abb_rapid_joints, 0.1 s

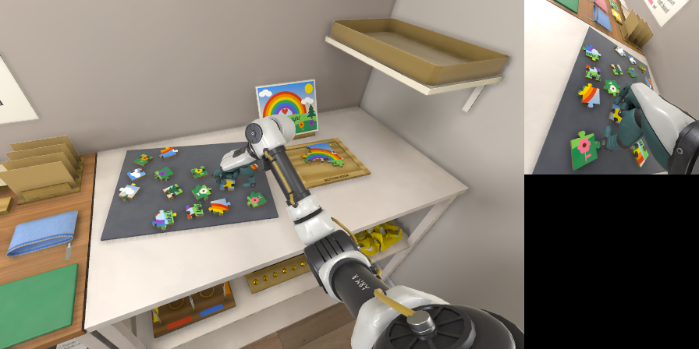R joints 37 27 91 53 -95 -39, 560 -312 46, 0 0 -100, 67 74 0, 30, tips 15 16 107, 16 78 107, 6 43 74, -10 40 66, -22 39 59. Torso joints 275. Base. Head -35 38. Camera 107 -55 579, 58 -45 -68, -58 -81 5
MoveAbsJ [36.7,26.7,91.3,53.1,-94.9,-38.6], vmax, fine, tool0;
g_MoveTo 29.7;
Set_thumb [15.5,16.0,107.0];
Set_index [15.9,78.1,107.3];
Set_middle [6.2,43.2,73.8];
Set_ring [-9.6,40.0,65.8];
Set_little [-21.6,39.3,59.3];
Set_torso [275.3];
Set_base [0.0,0.0,0.0];
Set_head [-35.4,38.4];

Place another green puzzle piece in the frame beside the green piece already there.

MoveAbsJ [41.8,17.0,87.0,49.6,-102.5,-49.3], vmax, fine, tool0;
g_MoveTo 29.9;
Set_thumb [15.4,15.8,107.0];
Set_index [15.7,78.1,107.2];
Set_middle [6.2,43.3,73.9];
Set_ring [-9.6,40.0,65.7];
Set_little [-21.1,39.1,58.5];
Set_base [0.1,-0.1,0.0];
